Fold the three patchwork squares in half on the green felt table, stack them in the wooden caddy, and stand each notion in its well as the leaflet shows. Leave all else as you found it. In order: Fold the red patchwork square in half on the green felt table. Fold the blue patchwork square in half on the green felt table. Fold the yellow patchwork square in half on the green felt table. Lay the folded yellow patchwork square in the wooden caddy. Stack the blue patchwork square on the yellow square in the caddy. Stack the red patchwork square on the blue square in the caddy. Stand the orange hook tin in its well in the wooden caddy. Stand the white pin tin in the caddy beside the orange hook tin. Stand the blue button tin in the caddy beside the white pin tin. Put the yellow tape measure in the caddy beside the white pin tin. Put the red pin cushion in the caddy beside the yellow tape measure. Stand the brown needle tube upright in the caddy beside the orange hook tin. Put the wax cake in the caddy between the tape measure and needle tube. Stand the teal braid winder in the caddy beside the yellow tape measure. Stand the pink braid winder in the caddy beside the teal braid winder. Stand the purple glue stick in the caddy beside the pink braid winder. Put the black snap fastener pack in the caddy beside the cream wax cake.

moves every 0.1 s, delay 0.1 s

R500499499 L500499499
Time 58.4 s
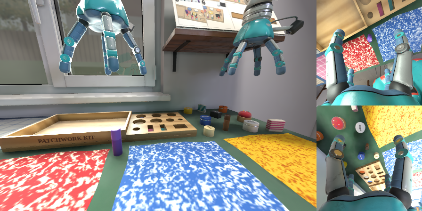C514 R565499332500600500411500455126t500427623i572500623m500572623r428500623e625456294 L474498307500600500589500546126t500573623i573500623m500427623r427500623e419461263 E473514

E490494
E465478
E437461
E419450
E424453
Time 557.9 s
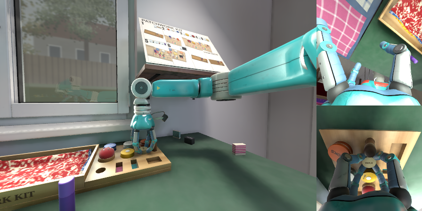C502 R488544341500600500460500408025t500480622i520500622m500519623r481500623e560488341 L398506263500600500485500599067t500540624i596500609m500460623r404500609e373468196 E464502

R501498499t500516492i476499487m499476487r525499486
Rt500517491i475499485m499475485r526499484
R500499500i475499485m499475485r526499484
Ri475499485m499475485r526499484
Ri475499485m499475486r526499485
Ri475499485m499475486r526499485
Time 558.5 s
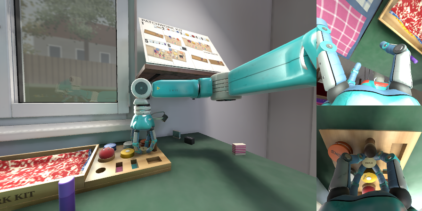C502 R488544341500600500460500408025t500480622i520500622m500519623r481500623e559488341 L398506263500600500485500599067t500540624i596500609m500460623r404500609e373468196 E464502

Rt500515493i478499488m499478489r523499488
Rt500506497i490499496m500490496r510499496
Rt500499500i501500500m500501500r499500500
Rt500498500i502500500m500502500r498500500
Rt500497500i503500500m500503500r497500500
Rt500496500i503500500m500503500r497500500
Rt500494500i505500500m500507500r493500500
Rt500496500
Rt500498501m500505500
hold
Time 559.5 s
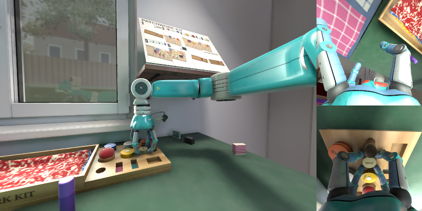C502 R488544341500600500460500409040t500472622i526500623m500526623r474500623e559488341 L398506263500600500485500599067t500540624i596500609m500460623r404500609e373468196 E464502

hold
Rr499500500
Ri501500501
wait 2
R500494499
R500490498
R499488498
R498489499
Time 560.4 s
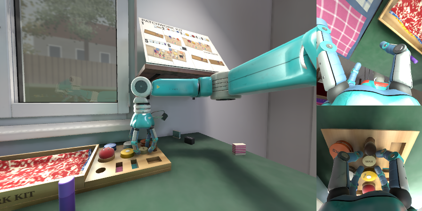C502 R488543341500600500460500408043t500472623i529500624m500528623r472500623e559487341 L398506263500600500485500599067t500540624i596500609m500460623r404500609e373468196 E464502

R498491501
R497492504
R495493507
R493495510
R492497512
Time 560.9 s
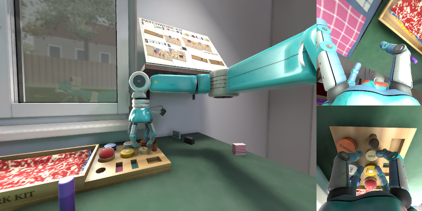C502 R486539343500600500460500409043t500472623i529500624m500528623r472500623e557485341 L398506263500600500485500599067t500540624i596500609m500460623r404500609e373468196 E464502

R493498513
R495498515
R497498517
R500498516
R503498515
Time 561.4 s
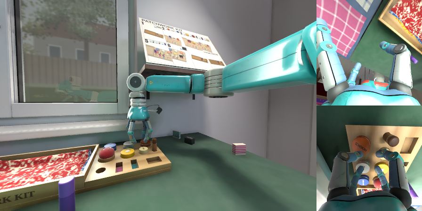C502 R482538351500600500460500408043t500472623i529500624m500528623r472500623e553485341 L398506263500600500485500599067t500540624i596500609m500460623r404500609e373468196 E464502

R507498512501499501500
R510498510502498501500
R513498509502497501500
R515498510502497501500
R516499511502497501500
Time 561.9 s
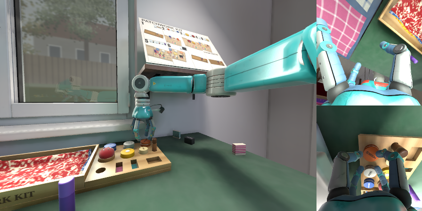C502 R486538358499600502462501407043t500472623i529500624m500528623r472500623e557485341 L398506263500600500485500599067t500540624i596500609m500460623r404500609e373468196 E464502

R516499512502497502500
R517498512502497502500
R518498512503497501500
R517498512503496502500
R516498511502496502500
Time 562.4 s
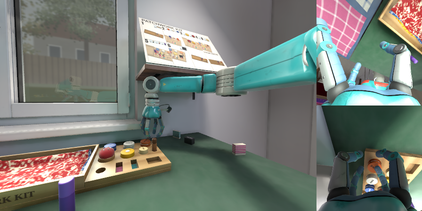C502 R495538365496600506468504405043t500472623i529500624m500528623r472500623e566484341 L398506263500600500485500599067t500540624i596500609m500460623r404500609e373468196 E464502

R516498511502496502500
R516498511503496502500
R517498511503496501500
R516498511503496501500
R516498511503496502500
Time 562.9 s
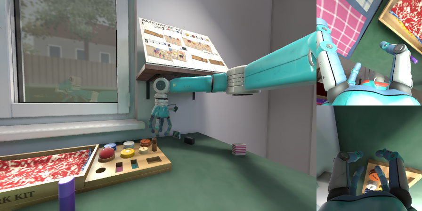C502 R503537372492599510475508404043t500472623i529500624m500528623r472500623e574483340 L398506263500600500485500599067t500540624i596500609m500460623r404500609e373468196 E464502

R516497511503496502500
R516497510503496502500
R516498510503496502500
R515498510503496502500
R515498510503496502500
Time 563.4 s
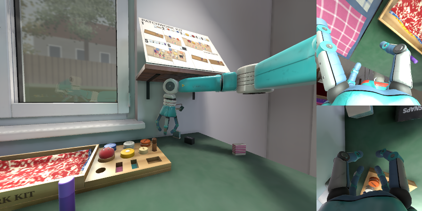C502 R512537378488598515482513402043t500472623i529500624m500528623r472500623e583482338 L398506263500600500485500599067t500540624i596500609m500460623r404500609e373468196 E464502

R515498510503496502500
R514498510503496502500
R513499509502497502500
R513499509502497502500
R512499510503496502500
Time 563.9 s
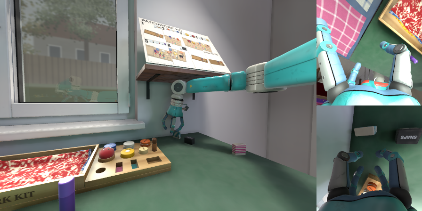C502 R519537384483597519488517402043t500472623i529500624m500528623r472500623e589482336 L398506263500600500485500599067t500540624i596500609m500460623r404500609e373468196 E464502

R511498510503496501500
R510498509503497501500
R509499509502497502500
R509499509502497502500
R508498509502497501500
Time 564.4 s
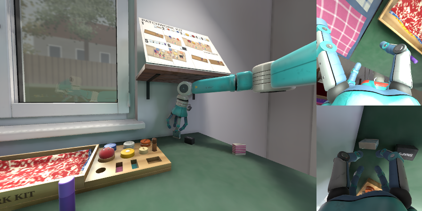C502 R524537390478595522495521402043t500472623i529500624m500528623r472500623e593481334 L398506263500600500485500599067t500540624i596500609m500460623r404500609e373468196 E464502

R507498508502498501500
R507499507502498501500
R506500507
R505499506
hold
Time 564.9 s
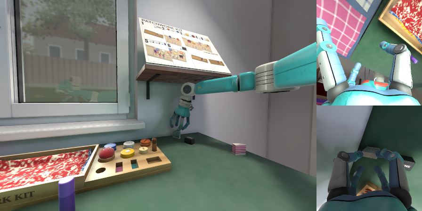C502 R528537394476594524498525403043t500472623i529500624m500528623r472500623e594482333 L398506263500600500485500599067t500540624i596500609m500460623r404500609e373468196 E464502

hold
hold
R500500500
R499502501
R499504502
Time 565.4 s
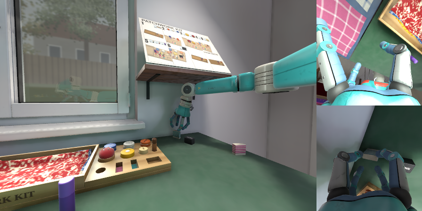C502 R528537396476594524498525403043t500472623i529500624m500528623r472500623e594482334 L398506263500600500485500599067t500540624i596500609m500460623r404500609e373468196 E464502

R499504502
R500504501
R500505500500501501500
R500506500
R500506500
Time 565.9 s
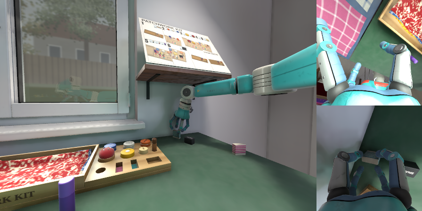C502 R528541397475594524497524403043t500472623i529500624m500528623r472500623e593484334 L398506263500600500485500599067t500540624i596500609m500460623r404500609e373468196 E464502

R500505500
R500505500
R501504499
R501503499
hold
